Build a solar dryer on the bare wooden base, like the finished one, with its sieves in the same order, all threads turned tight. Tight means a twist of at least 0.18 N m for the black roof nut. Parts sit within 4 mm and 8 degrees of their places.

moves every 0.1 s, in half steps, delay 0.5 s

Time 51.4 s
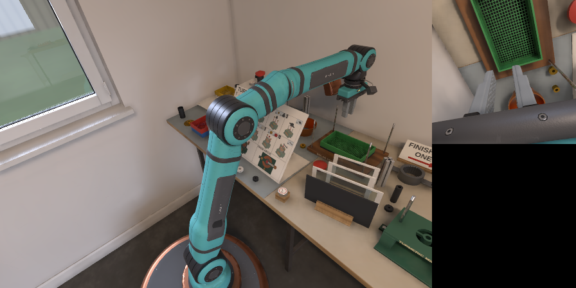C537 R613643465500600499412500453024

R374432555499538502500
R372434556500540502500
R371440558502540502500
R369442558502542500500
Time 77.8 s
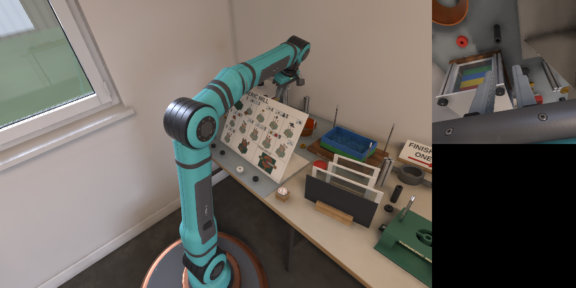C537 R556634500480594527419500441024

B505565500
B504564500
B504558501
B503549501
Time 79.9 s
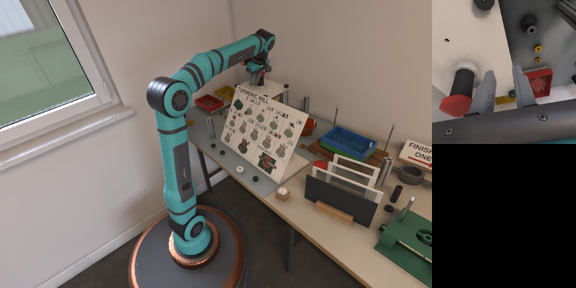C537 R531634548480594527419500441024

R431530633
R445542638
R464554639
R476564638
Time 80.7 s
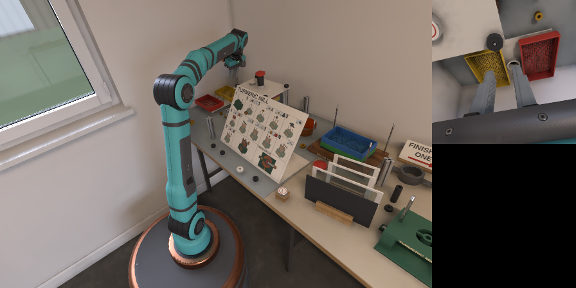C537 R505639587480594527419500441024

R521584607
R518580587
R512562555
R506544529
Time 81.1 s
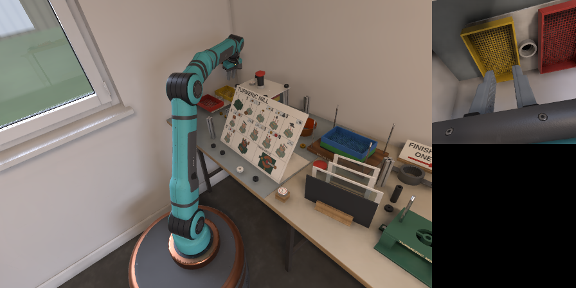C537 R503652612480594527419500441024

R503520510
hold
R500500497
hold
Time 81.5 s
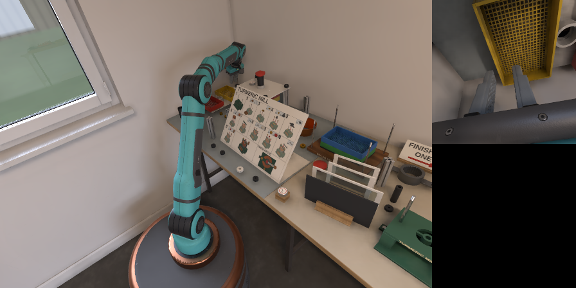C537 R507667630480594527419500441024

hold
R500506497
R500518497
R500534497
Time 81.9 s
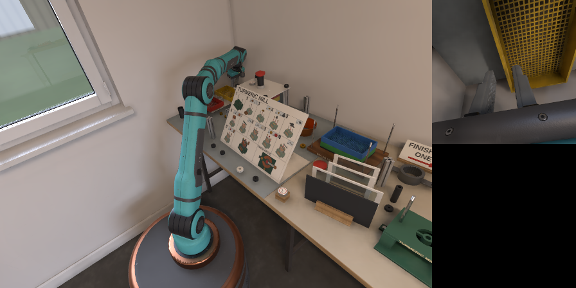C537 R507672633480594527419500441024

R500542497
R500540497
R500528497
R500514497
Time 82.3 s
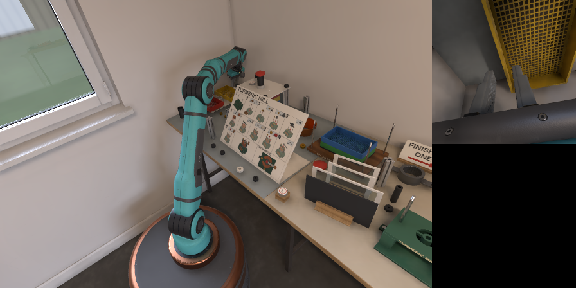C537 R507672633480594528419500441024

hold
R500498497
R500496497500500500494
hold
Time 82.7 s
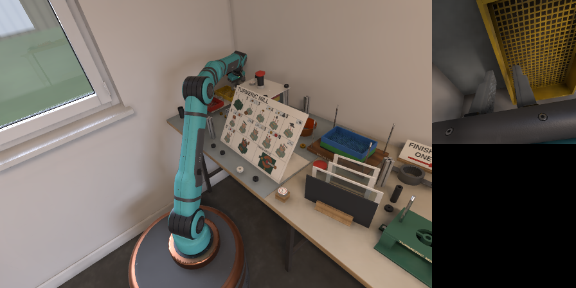C537 R507680633480594527419500441024

R500496497500500500494
R500496497500500500494
R500496497501500498495
R500496497501500498496
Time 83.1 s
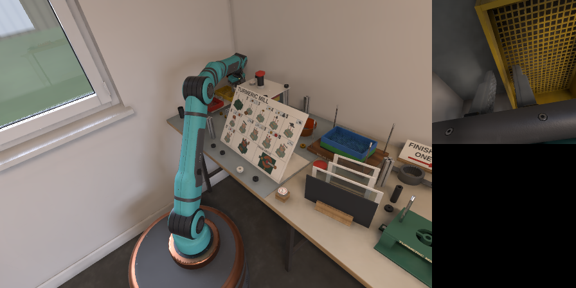C537 R507681633480594528419500441024

R498496499500500500497
R498496499500500500497
hold
hold
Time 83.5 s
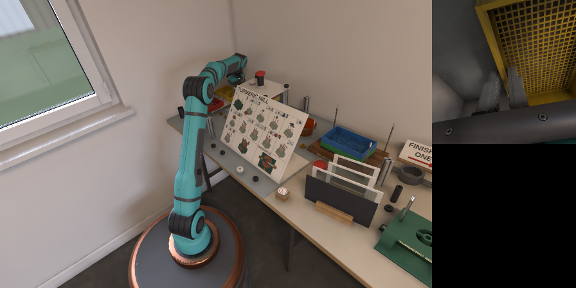C537 R507681633480594527419500441010

hold
hold
R500484497
R500468497
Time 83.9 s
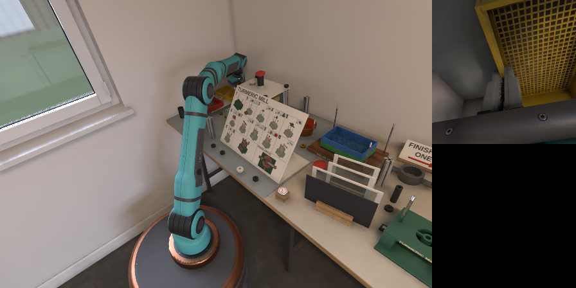C537 R507681633480594528419500441003

R500438497
R500416497
R500394497
R501382496
R505374489
R512372479
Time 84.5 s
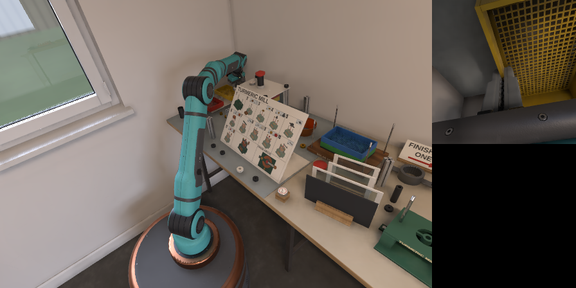C537 R507677633481594528419500441003

R524372463
R533374447
R546382430
R558392413
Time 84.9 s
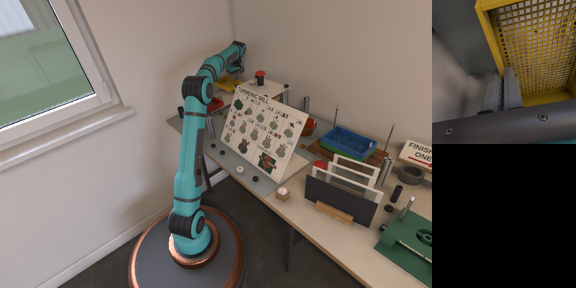C537 R508658632481594528419501441003

R567404400
R573414392
R577424388
R579432384
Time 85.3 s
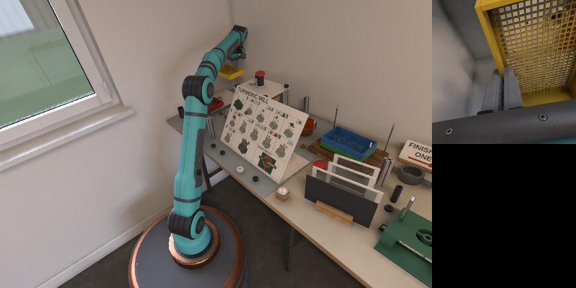C537 R513636625481594528419501441003

R582440379
R584448378
R586460375
R587468373
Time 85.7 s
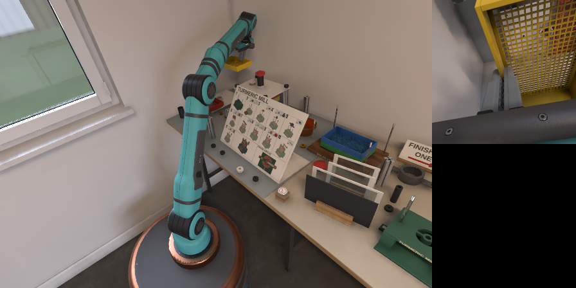C537 R526621607480594528419501441003

R587480370
R587486370
R588498371
R587506373
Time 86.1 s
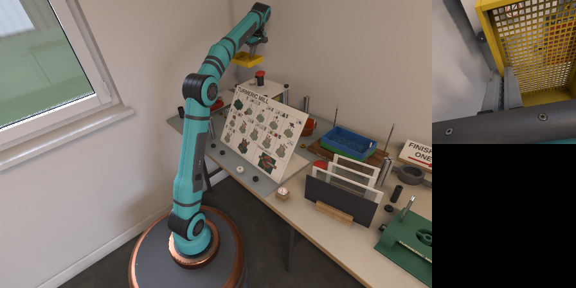C537 R540612586480594528419501441003

R587516373
R587522373
R587528373
R586534375
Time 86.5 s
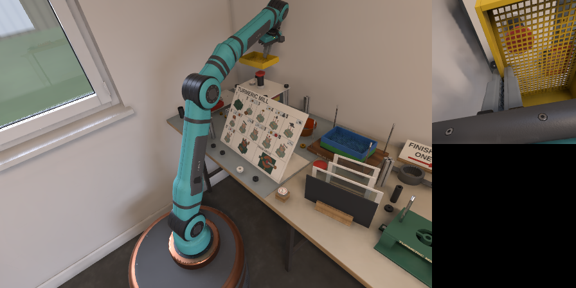C537 R556609563480594528419501441003

R585542376
R584544378
R584546378
R584544378
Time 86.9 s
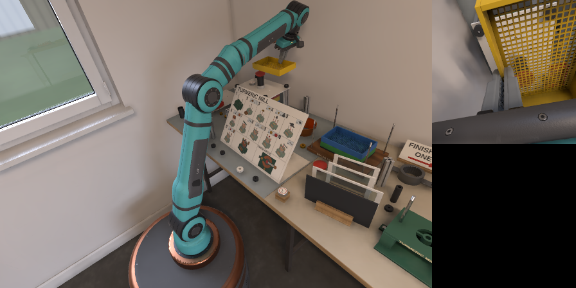C537 R572613541480594528419501441003

R584544378
R584544378
R585546379
R584546381
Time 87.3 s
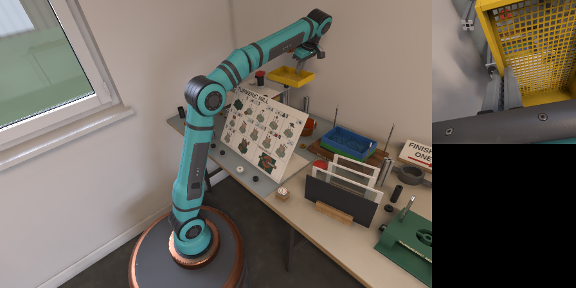C537 R587621520480594528419501441003

R584546381
R582544379
R581546381
R578546386
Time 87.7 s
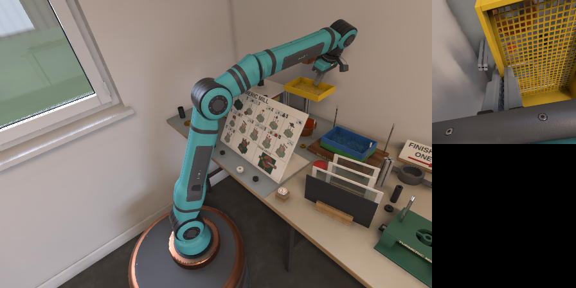C537 R602629498480594528419501441003

R568550399
R559550415
R539544442
R522534466
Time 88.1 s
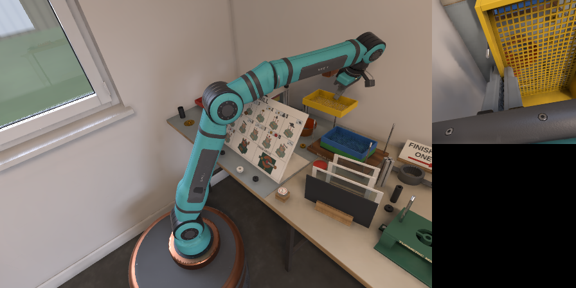C537 R617638477480594528419501441003

R505518489
R500506497
hold
hold
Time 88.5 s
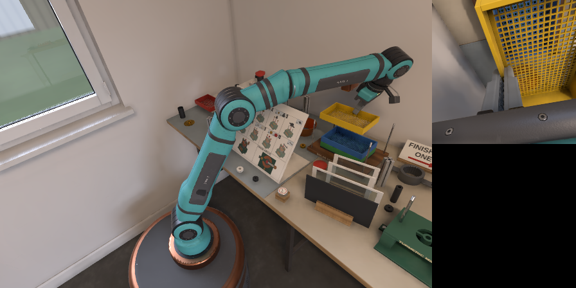C537 R629647461480594528419501441003

hold
hold
R495496504
hold
hold
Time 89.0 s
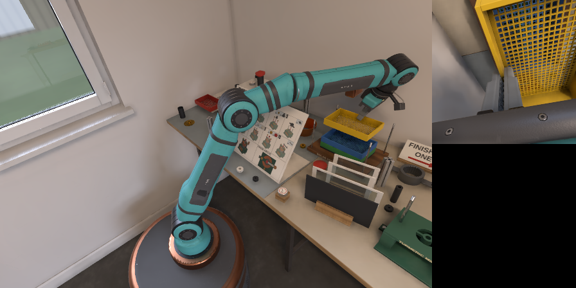C537 R630650459480594528419500441003

hold
hold
hold
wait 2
R498508503
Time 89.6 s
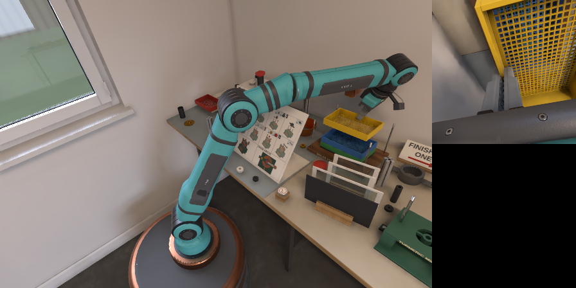C537 R629650460480594528419500441003

R499524504
R499546504503500500500
R499562504506500499500
R498558503
R498546503
R499530502501500498500
R497520500
R497510500
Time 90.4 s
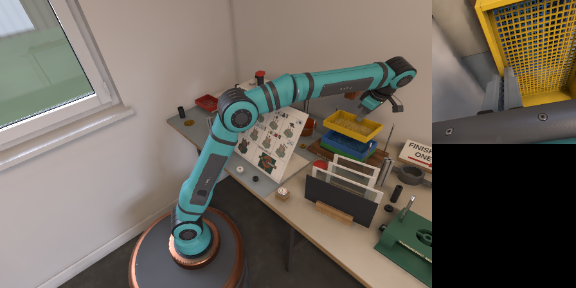C537 R630655460480594528419501441003

R496502499
R498498496
R497498490
R496500492497500500500
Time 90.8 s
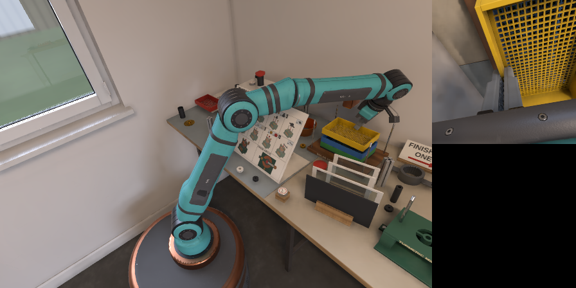C537 R630664461481593530419503441003

R497504498496500502500
R498506503493500503500
R499508504
hold
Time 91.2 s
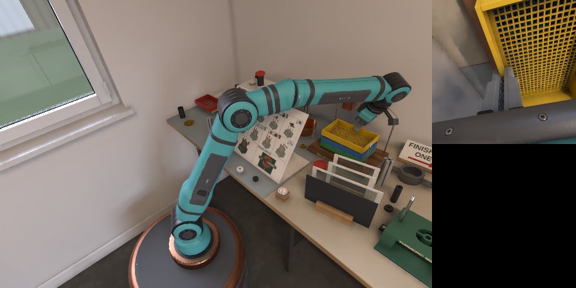C537 R630665460481593531419503441003

hold
hold
R497498500500500500521
hold
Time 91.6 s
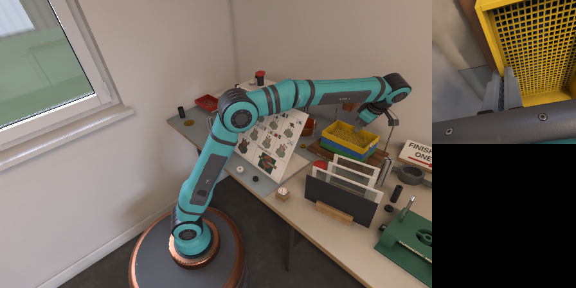C537 R630666460480594528419501441003

hold
hold
hold
hold
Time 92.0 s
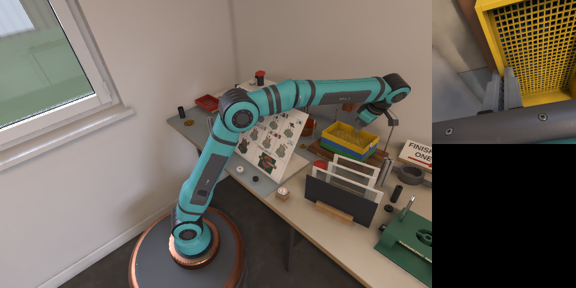C537 R630667460480594527419500441006

R497484500
R497468500
R493448503
R487438508
R469432522500506500500
R448432541498512499500
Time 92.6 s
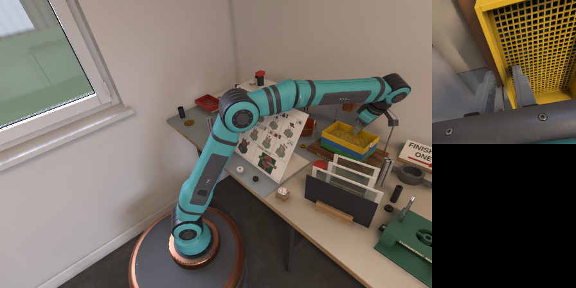C537 R630667460480594527419500441024

R423434560498524499500
R402436573497534498500
R391442583497544498500
R386444586495550497500
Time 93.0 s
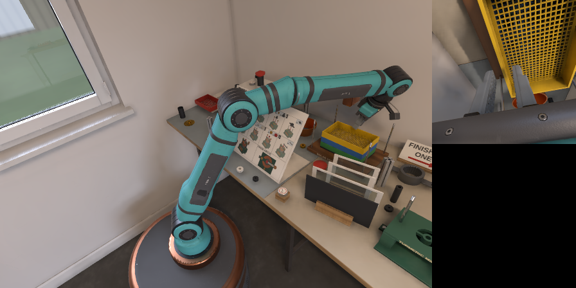C537 R628657461480594528419500442024

R384446587495554497500
R384446587494558498500
R385448586494560498500
R385448585494562499500
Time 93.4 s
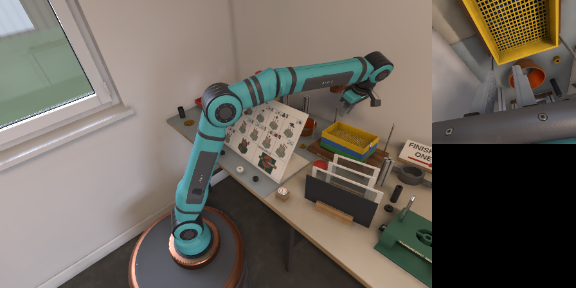C537 R613646473486595529409500458024

R386454584494564499500
R385458583494566500500
R384464583494568503500
R383470584495568503500
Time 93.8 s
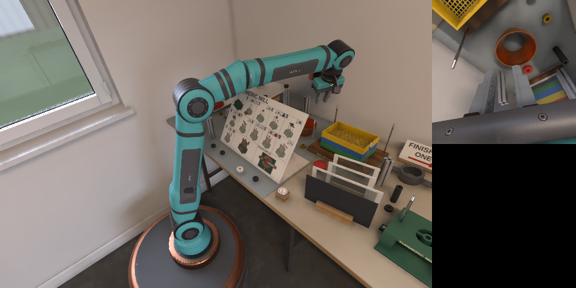C537 R593638488498596528400500491024

R384476584495568504500
R383484583495570504500
R383490581496570505500
R381498581495572506500
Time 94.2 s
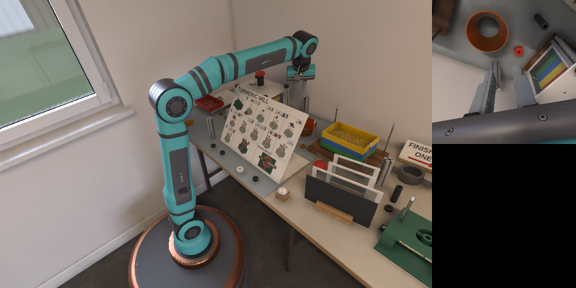C537 R573630503508597522405501531024

R380504582495570507500
R382510582496572507500
R381518582497570508500
R382524581498570508500
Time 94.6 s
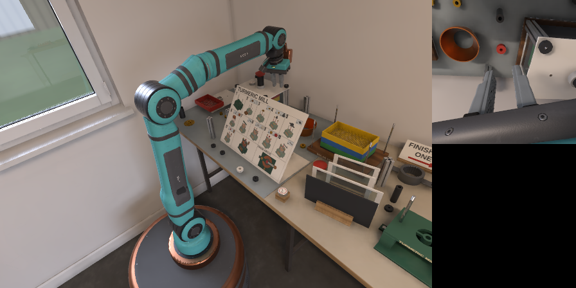C537 R553627518514598514426501567024

R382530581499570508500
R382536581500570508500
R383544582500568508500
R384550581501568508500
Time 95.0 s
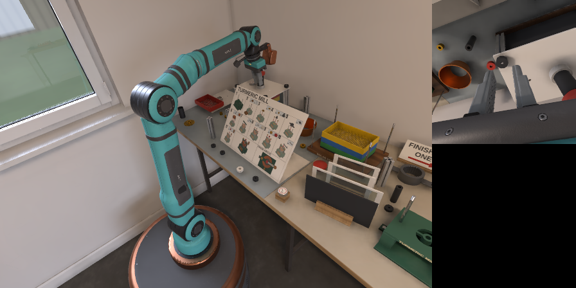C537 R532629533514599505461501592024

R386554579504566510500
R385558579503564510500
R386562581504562509500
R386564581504560507500
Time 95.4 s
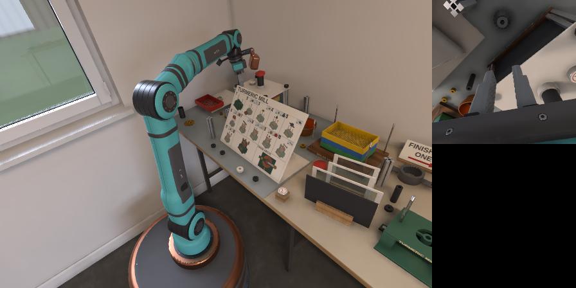C537 R511635548511599499503501600024

R386564582505558506500
R385564581506554506500
R388564580505550507500
R393566578505544506500
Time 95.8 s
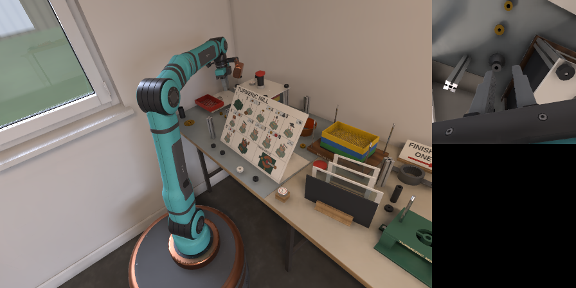C537 R491646562506600497541500591024

R405566571504534504500
R419564559503524503500
R447554539
R470540520
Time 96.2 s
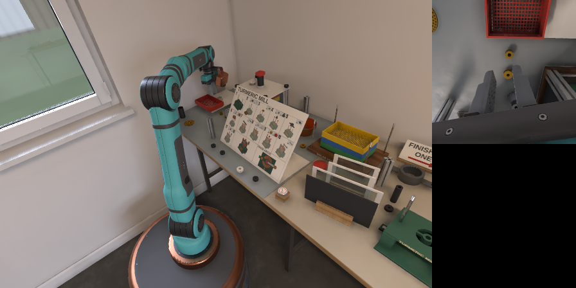C537 R470658577502600498569500572024

R490520507
R494506501502500501500
hold
hold
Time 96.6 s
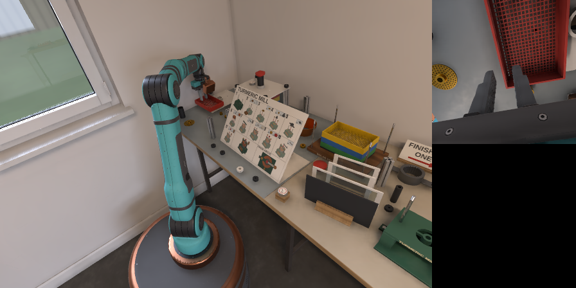C537 R455669588501600499580500559024

hold
hold
hold
R502498497
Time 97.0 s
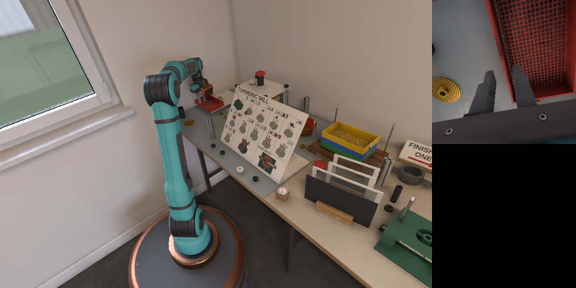C537 R454672589500600500581500559024

R502498494
hold
R501496496
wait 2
R500506497
R498518499
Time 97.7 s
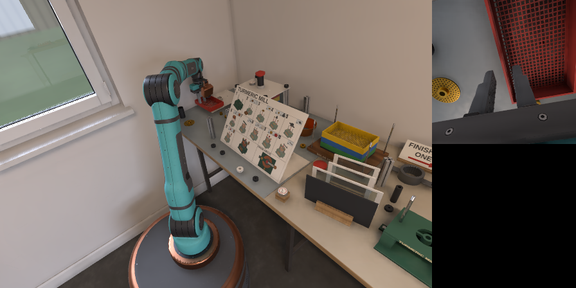C537 R454672589500600500581500559024

R498534499
R498544499
R500540497
R500530497
R500514497
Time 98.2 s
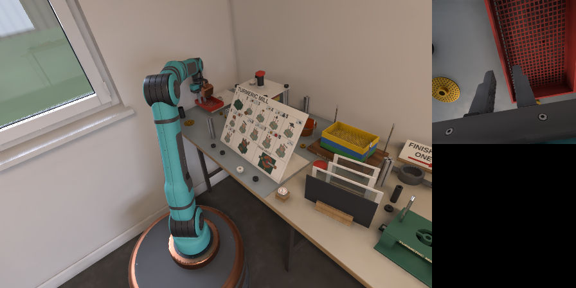C537 R454673589500600500581500559024

hold
hold
R500498497500500500494
hold
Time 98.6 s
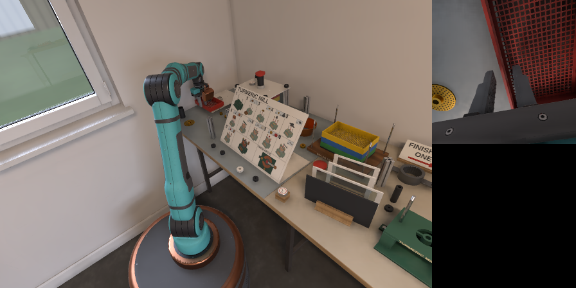C537 R454680589500600500581500559024

R500498497500500500494
hold
R500496497500500500496
hold
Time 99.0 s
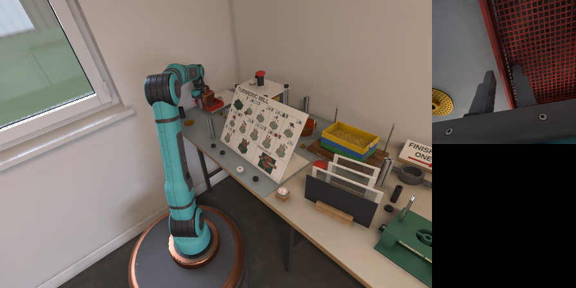C537 R454682589500600500581500559024

R500496497500500500497
hold
hold
hold
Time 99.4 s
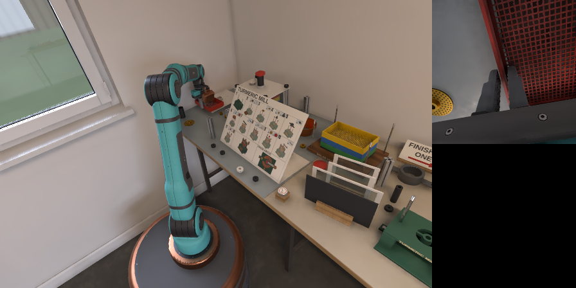C537 R454682589500600500581500559006

R498484499
R498468499502500501504
R498440499
R500416497
R500392497
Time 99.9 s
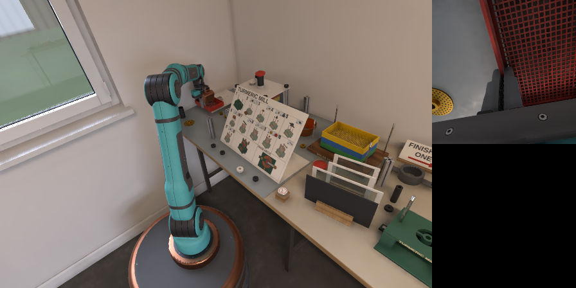C537 R454682589500600500581500559003

R502380494
R509374487
R521374478
R537378463
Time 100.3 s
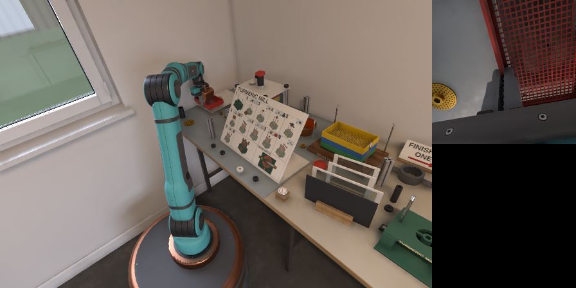C537 R454674589500600500581500559003

R553386447
R573398427
R585414414
R596424407
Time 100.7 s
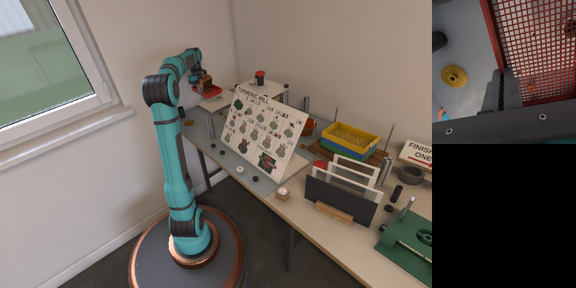C537 R456653587500600500581500559003

R599432402
R603436400500500497500
R605438398
R605438398
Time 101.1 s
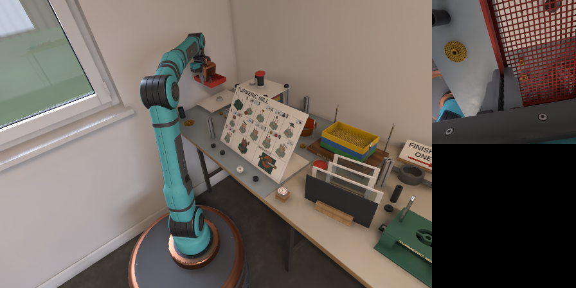C537 R467635577499600500581500559003

R605440398
R606446397
R607450395
R608458393
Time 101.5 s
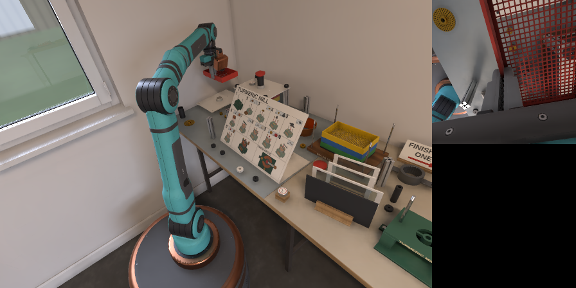C537 R485623560499600500581500559003

R611464393
R611472393
R612478391
R612486391
